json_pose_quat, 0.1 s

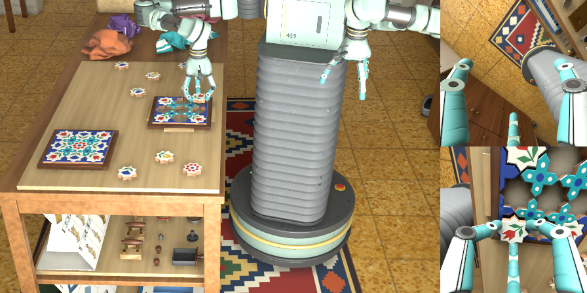R 325 -322 57, 0 0 -100, -14 -99 0, 46, tips 0 -31 147, 27 16 146, -27 16 146. L 425 190 224, 0 0 -100, 0 -100 0, 142, tips 0 82 147, 71 -41 147, -71 -41 147. Base. Camera 2071 231 1018, -81 -22 -54, -27 96 1
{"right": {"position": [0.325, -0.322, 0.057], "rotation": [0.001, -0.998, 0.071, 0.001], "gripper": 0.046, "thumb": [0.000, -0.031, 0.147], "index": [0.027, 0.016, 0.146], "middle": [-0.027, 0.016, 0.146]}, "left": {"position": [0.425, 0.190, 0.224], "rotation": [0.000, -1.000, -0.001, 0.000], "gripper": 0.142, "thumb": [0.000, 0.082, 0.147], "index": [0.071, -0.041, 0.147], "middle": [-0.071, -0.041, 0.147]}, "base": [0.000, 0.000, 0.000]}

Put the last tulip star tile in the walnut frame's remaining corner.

{"right": {"position": [0.326, -0.323, 0.056], "gripper": 0.031, "thumb": [0.000, -0.022, 0.144], "index": [0.024, 0.010, 0.145], "middle": [-0.024, 0.010, 0.145]}}
